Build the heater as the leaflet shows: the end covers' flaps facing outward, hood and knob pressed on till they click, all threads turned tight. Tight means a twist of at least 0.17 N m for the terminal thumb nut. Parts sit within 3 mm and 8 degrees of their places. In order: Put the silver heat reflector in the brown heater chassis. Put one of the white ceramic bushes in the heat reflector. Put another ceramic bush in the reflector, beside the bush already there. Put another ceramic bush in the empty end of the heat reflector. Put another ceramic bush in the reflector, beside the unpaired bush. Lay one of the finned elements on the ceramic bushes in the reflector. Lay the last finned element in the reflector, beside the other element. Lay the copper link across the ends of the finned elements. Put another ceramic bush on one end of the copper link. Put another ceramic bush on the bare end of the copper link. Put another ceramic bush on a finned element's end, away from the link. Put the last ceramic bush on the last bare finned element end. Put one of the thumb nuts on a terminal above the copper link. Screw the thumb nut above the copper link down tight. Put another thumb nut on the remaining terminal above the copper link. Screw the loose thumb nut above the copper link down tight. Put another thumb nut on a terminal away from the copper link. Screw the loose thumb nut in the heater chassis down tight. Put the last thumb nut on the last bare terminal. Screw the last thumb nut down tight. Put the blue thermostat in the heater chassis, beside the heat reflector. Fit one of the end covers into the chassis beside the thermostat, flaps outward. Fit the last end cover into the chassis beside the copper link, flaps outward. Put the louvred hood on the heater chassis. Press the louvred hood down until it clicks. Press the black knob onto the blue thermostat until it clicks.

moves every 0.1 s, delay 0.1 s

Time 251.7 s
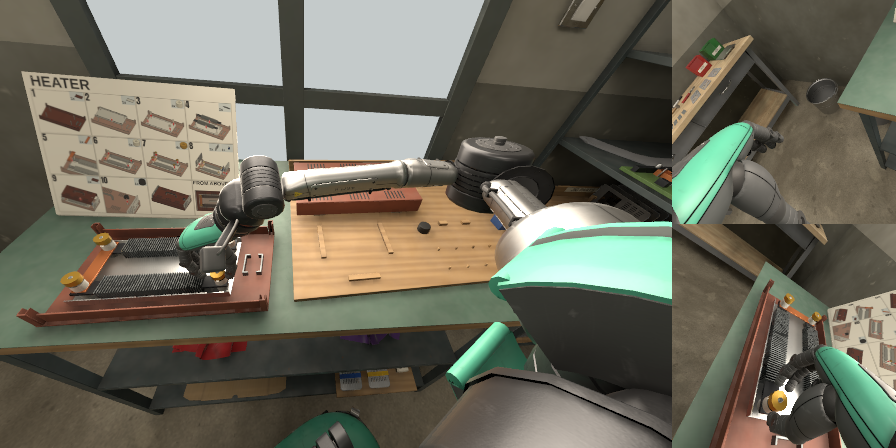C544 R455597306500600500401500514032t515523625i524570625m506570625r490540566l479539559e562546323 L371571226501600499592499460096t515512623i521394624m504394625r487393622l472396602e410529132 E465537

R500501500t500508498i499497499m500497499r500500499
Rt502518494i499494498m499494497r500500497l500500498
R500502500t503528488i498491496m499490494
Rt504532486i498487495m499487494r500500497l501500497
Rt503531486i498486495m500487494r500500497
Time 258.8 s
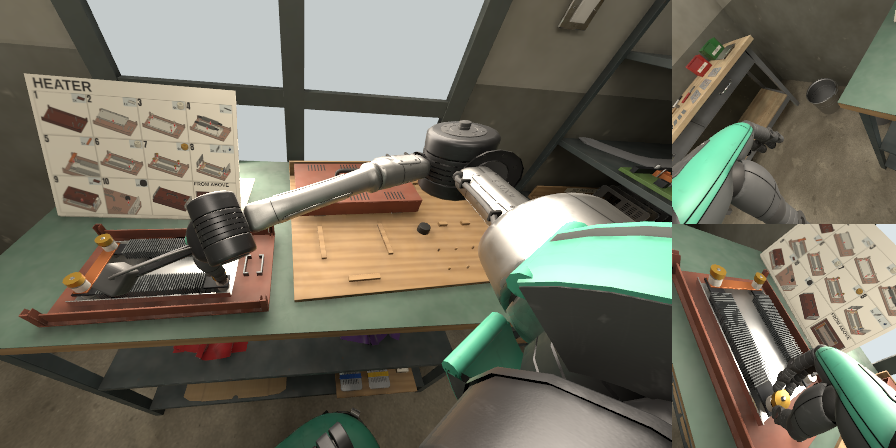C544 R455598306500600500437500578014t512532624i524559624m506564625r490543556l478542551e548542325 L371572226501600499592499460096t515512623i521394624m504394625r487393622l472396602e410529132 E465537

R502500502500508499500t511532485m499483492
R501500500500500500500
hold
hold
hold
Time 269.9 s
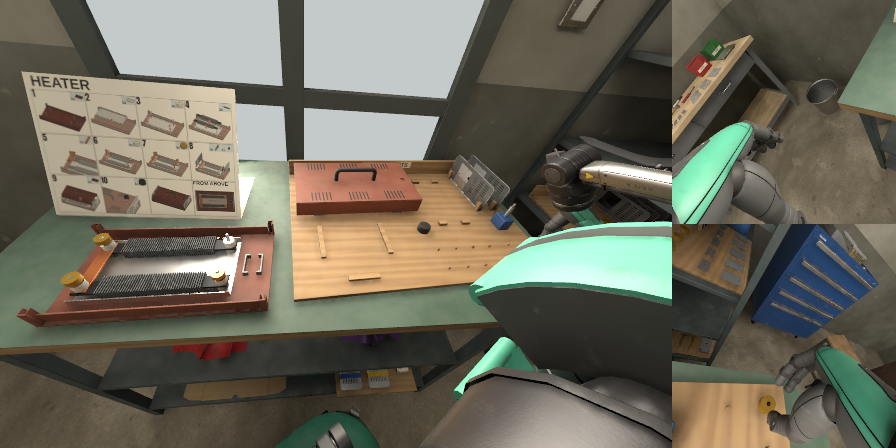C544 R638598335500600499594499465030t515524624i524569625m506569625r490540566l479539559e619523264 L371571226501600499592499460096t515512623i521394624m504394625r487393622l472396602e410529132 E465537

hold
R500500500
hold
hold
R499506499
R499513498501500500500
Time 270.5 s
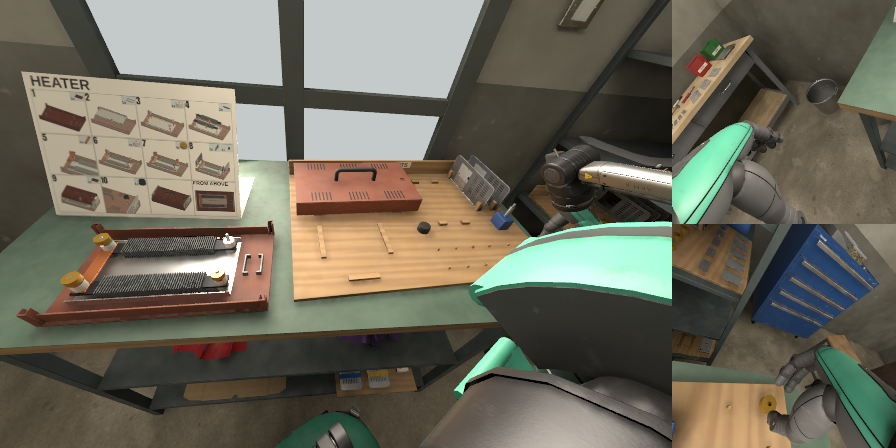C544 R638598336500600499594499465030t515524624i524569625m506569625r490540566l479539559e619523264 L371571226501600499592499460096t515512623i521394624m504394625r487393622l472396602e410529132 E465537

R499517498
R500517499t500503500i500498500m500498500
R500512500t500505500i500496500m500496500
R500507500t500505500m500495500
R500503500t500505500i500496500m500495500
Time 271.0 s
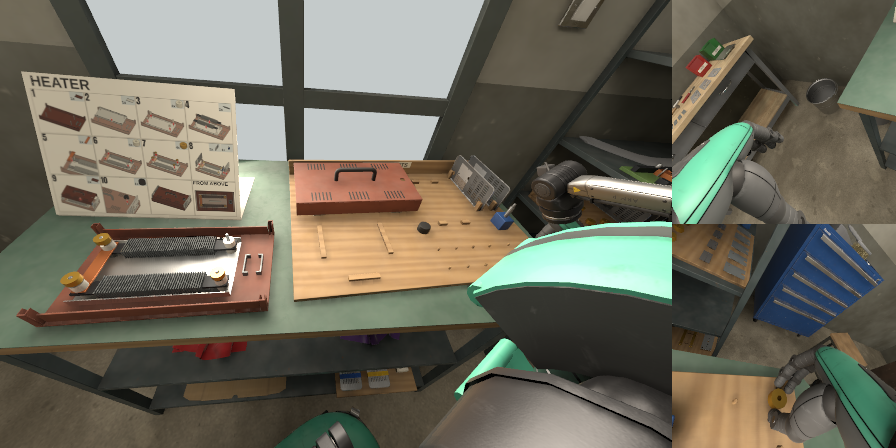C544 R638606335500600500594500465024t515528624i524567625m506567625r490540566l479539559e619523265 L371571226501600499592499460096t515512623i521394624m504394625r487393622l472396602e410529132 E465537

R500502499t500504500i500496500m500495500
Rt500504500i500496500m500495500
Rt500502499i499500500m500499500
R500500500t501508498i499498499m500498499r500500499l500500499
Rt501513495i499495498m500496497r500500497l501500497
R500499500t501515495i499493498m500494497
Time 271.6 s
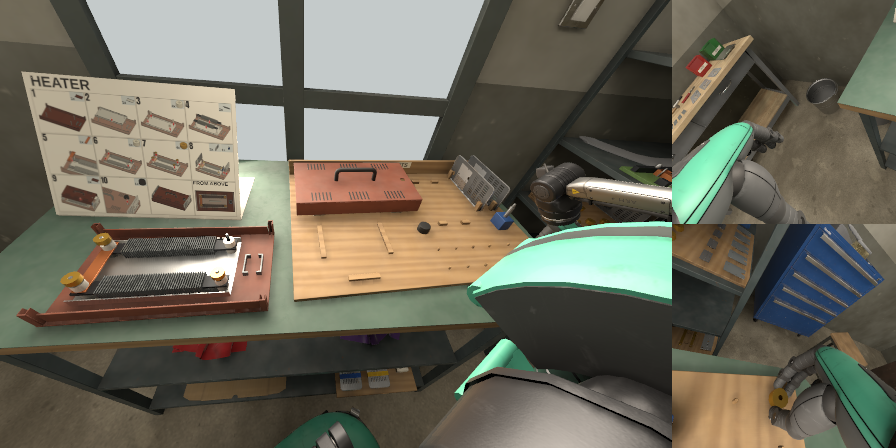C544 R638606335500600500594500465018t515530624i524565625m506563626r490540566l479539559e619523266 L371571226501600499592499460096t515512623i521394624m504394625r487393622l472396602e410529132 E465537

R500494500t501514496r500500497
R500489500i499492498r500500497l501500497e501500496
R500488500t501512497e501500496
R498488501r500500497e501500496
R487476504500498501500t501513496m500494498r500500497l500500498e500498496
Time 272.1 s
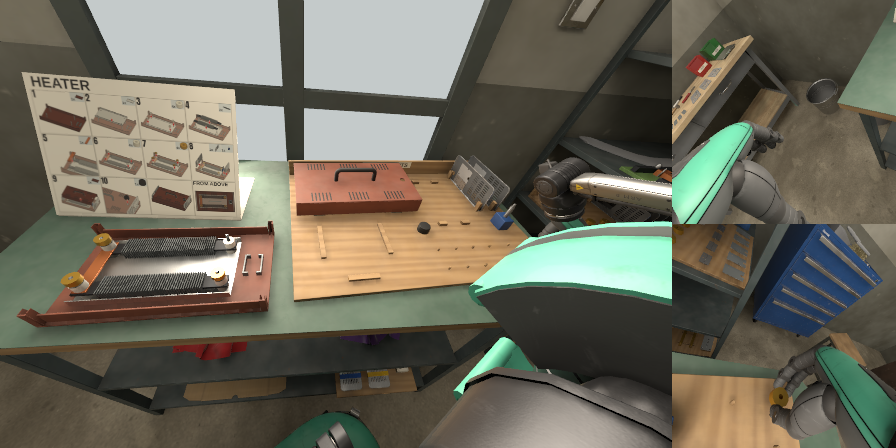C544 R638603335500600500594500465016t515532624i524564625m506562625r490540561l480539555e619523265 L371571226501600499592499460096t515512623i521394624m504394625r487393622l472396602e410529132 E465537

R472463508500495500500e500496497
R455463513500491500500e499498503
R444472516500487500500i498493498r499501498l500501499e498501511
R437483517499482500500e497504517
R434489518499477500500e497506520
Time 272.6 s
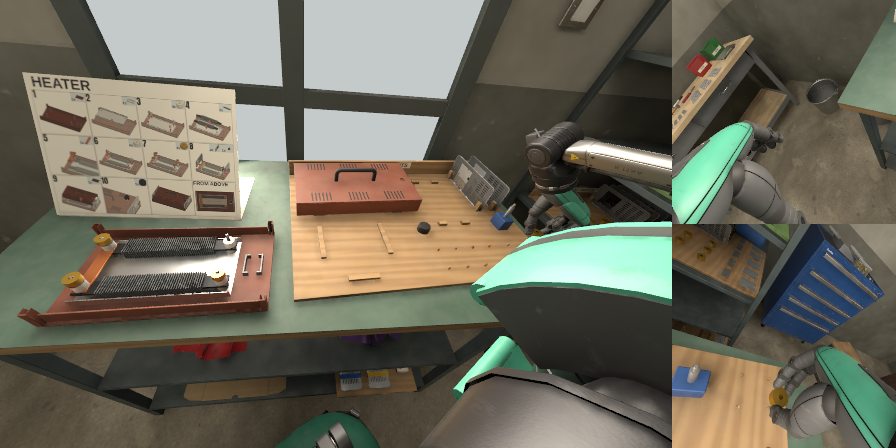C544 R621588340500600500597500476016t515532624i524564625m506562625r490540558l479539553e619522265 L371571226501600499592499460096t515512623i521394624m504394625r487393622l472396602e410529132 E465537

R433494517500473501500r500501499l500501499
R433496516500470501500
R433497513500467501500
R432499512500465501500r500502499l500501499
R432500510500462501500
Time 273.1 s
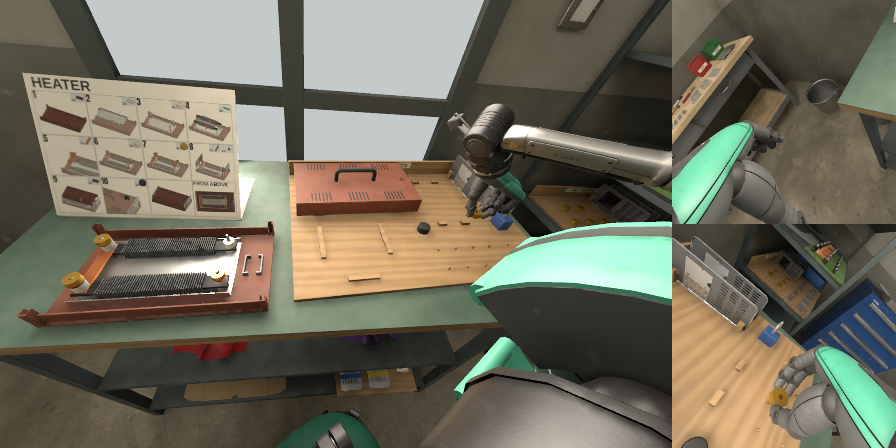C544 R586585348500600499597500526016t515532624i524564625m506562625r490541557l478541551e616525277 L371572226501600499592499460096t515512623i521394624m504394625r487393622l472396602e410529132 E465537

R432500508500460501500
R432500505500459501500
R431499503500458501500
R431499500500457501500
R432500497500456501500
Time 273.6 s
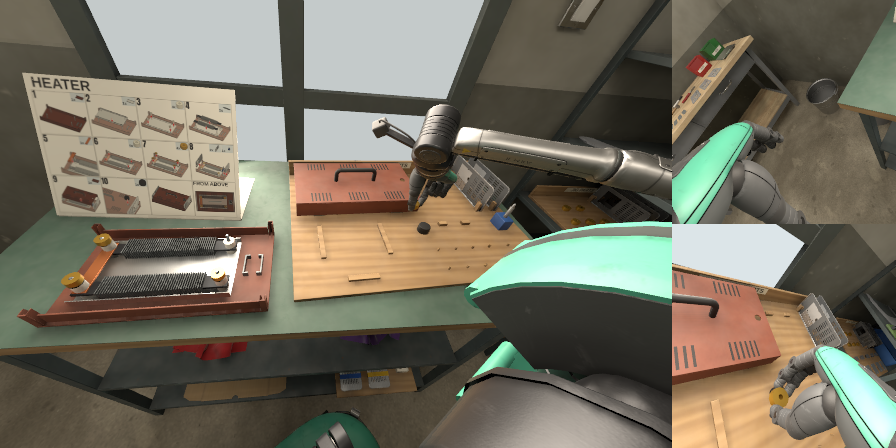C544 R550585352500600499555501583016t515532624i524564625m506562625r490543556l478542551e611530289 L371572226501600499592499460096t515512623i521394624m504394625r487393622l472396602e410529132 E465537

R432500494501457501500
R432500491501459501500
R432500489500461501500
R433500487500462501500
R433500485500465501500e470513528
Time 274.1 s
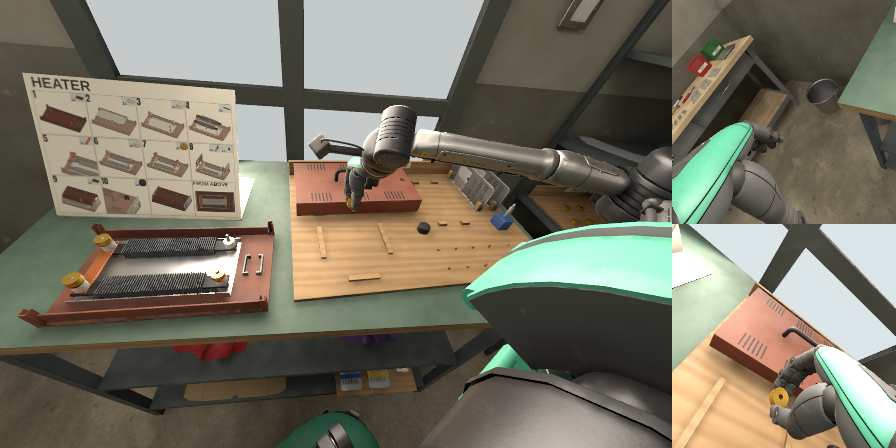C544 R514585348501600499483501598016t515532624i524564625m506562625r490543556l478542551e602537302 L371572226501600499592499460096t515512623i521394624m504394625r487393622l472396602e410529132 E465537

R434499483500468501500
R434499481500471501500
R434500479500475501500
R435500478500481501500
R436500478500486501500
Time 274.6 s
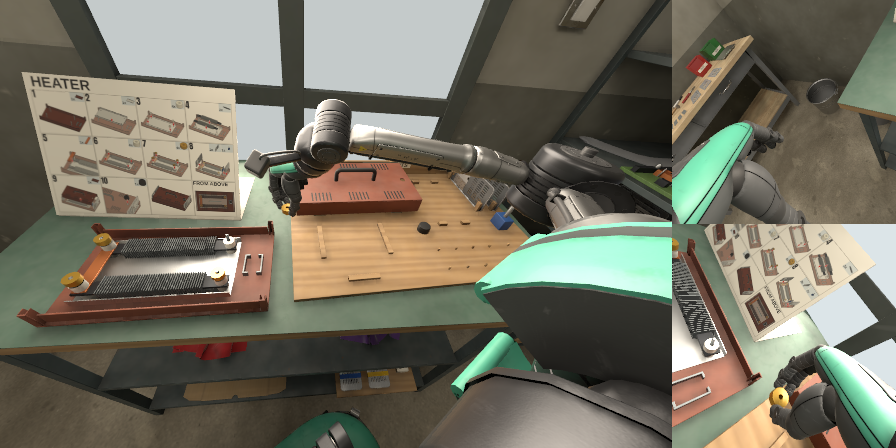C544 R480585338501600499433501574016t515532624i524564625m506562625r490543556l478542551e581544316 L371571226501600498592499460096t515512623i521394624m504394625r487393622l472396602e410529132 E465537

R442500479500490501500
R450500482500493501500
R471500489
R490500497
R500500501
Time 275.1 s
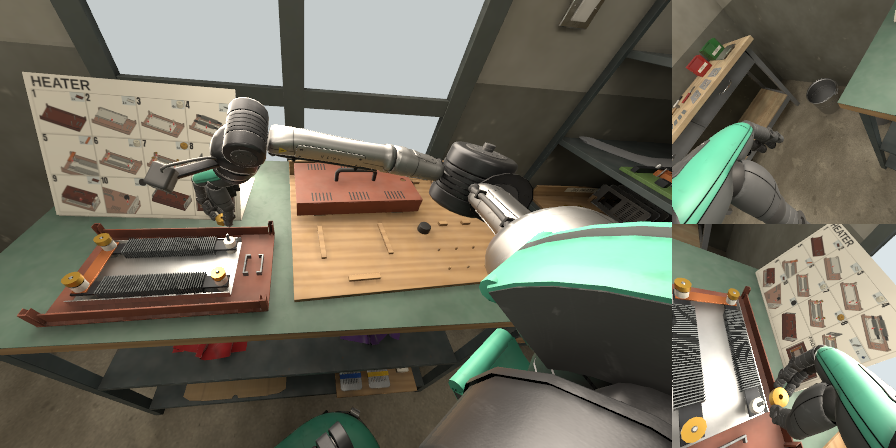C544 R453585328501600499421501561016t515532624i524564625m506562625r490543556l478542551e557549323 L371572226501600498592499460096t515512623i521394624m504394625r487393622l472396602e411529132 E465537

hold
hold
hold
Re501491501
R500499500e502480503
